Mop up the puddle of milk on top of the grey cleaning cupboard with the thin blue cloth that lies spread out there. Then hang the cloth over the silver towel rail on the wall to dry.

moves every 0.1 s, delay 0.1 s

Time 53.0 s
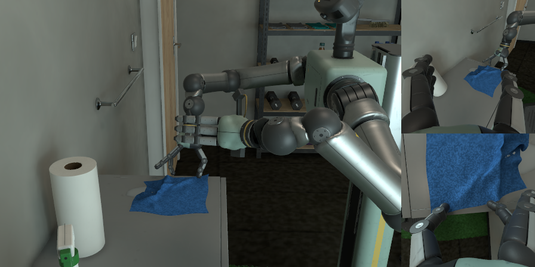C522 R485661565489589456401488501072t500454645i523599632m500544647r477603629e527607661 L503592481435522573576527560126t500576645i523426647m500426647r477426647e610620438

R503480503499486508500t500490500m500509500e500481510
R504481502499484509500t500490500m500510500e500477511
R505484502499484509500m500507500e501482510
R506489502499484508500
R505492502499483508500
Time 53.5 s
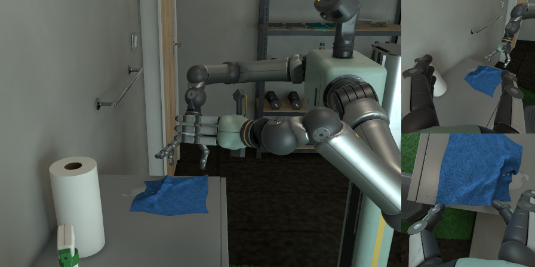C522 R486652566489586451407474475093t500444645i523599632m500555647r477603629e527599666 L503591481435522573576527559126t500576645i523426647m500426647r477426647e610619438

R505495501498483509500
R506497501498484509500
R507499500498483508500
R507500500499483508500
R506500501499484508500
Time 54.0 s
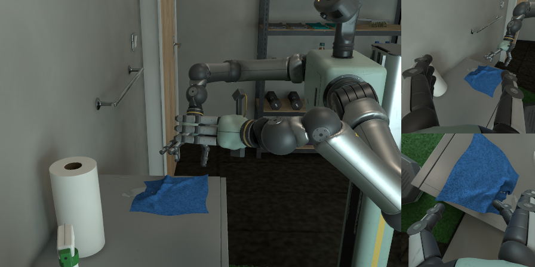C522 R489650566492583445424459449094t500443645i523599632m500555647r477603629e529598670 L503591481435522573576527559126t500576645i523426647m500426647r477426647e610619438

R506500500499483508500
R506500500498483509500
R506500500498484509500
R506500501499484508500
R506500500499483508500
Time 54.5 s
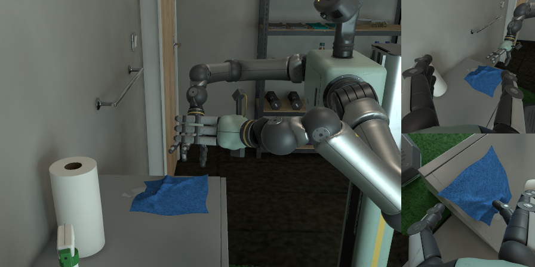C522 R492650566497581441451447430094t500443645i523599632m500555647r477603629e530598672 L503591481435522573576527559126t500576645i523426647m500426647r477426647e610619438

R506501500499483508500
R506501500499484508500
R506502500498484509500e499494501
R506505500498484508500
R505509499499484508500
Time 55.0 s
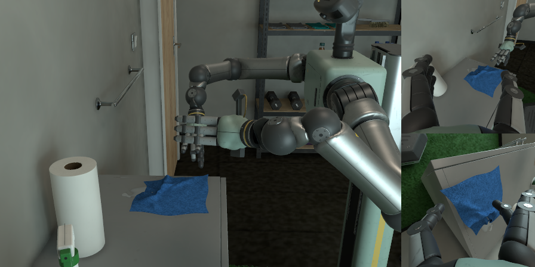C522 R495650565503579439484440421094t500443645i523599632m500555647r477603629e530597673 L503592481435522573576527559126t500576645i523426647m500426647r477426647e610620438

R505514497499485508500
R503522496499487507500
R502530496499490505500
R501531497499494503500
R502528498500497502500
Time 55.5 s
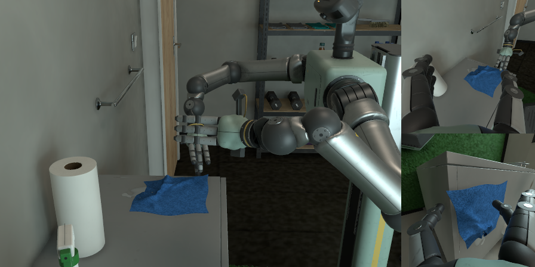C522 R496661563509579439510438422094t500443645i523599632m500555647r477603629e529599671 L503591481435522573576527560126t500576645i523426647m500426647r477426647e610620438

R501524498500499501500
R501521499
R501516500
R501511501t500502500i500503497m500499500
Rt500504500m500496500
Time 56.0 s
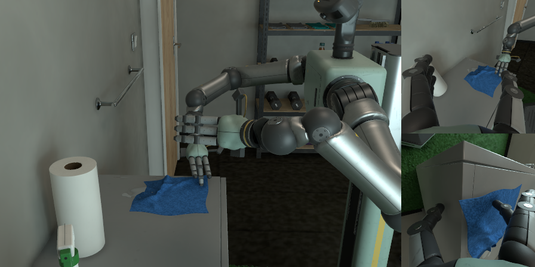C522 R496672562509579439512439422094t500443645i523599632m500555647r477603629e529606669 L503591481435522573576527559126t500576645i523426647m500426647r477426647e610620438

R501502503t500508500i500501499m500488501r500497502
Rt500502500i500504496m500496501r500499500
R500500503i500504496m500494501
R500500504t500507500i500502498m500482500r500498502
Rt500499499i500505496m500496500r500502499
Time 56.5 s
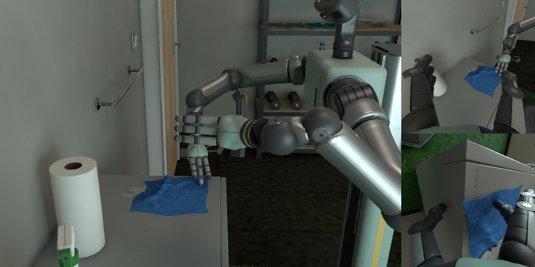C522 R496672563509579439512438422090t500447645i523598633m500556647r477601630e530606669 L503591481435522573576527560126t500576645i523426647m500426647r477426647e610620438

R500500503t500501499m500501500
R500501503t500500499m500502500
R500500503t500502500
R500499503t500503500
R501498503t500503500
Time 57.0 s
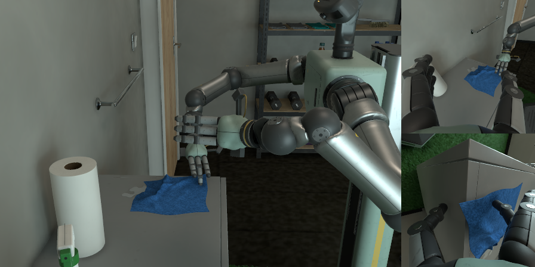C522 R496672564509579439512438422087t500450645i523601630m500555646r477603629e530606669 L503591481435522573576527559126t500576645i523426647m500426647r477426647e610620438

R501498502
R500499502
R500499502t500502500
R500499502t500506500
R500499502t500501501i500500499m500491501r500499501
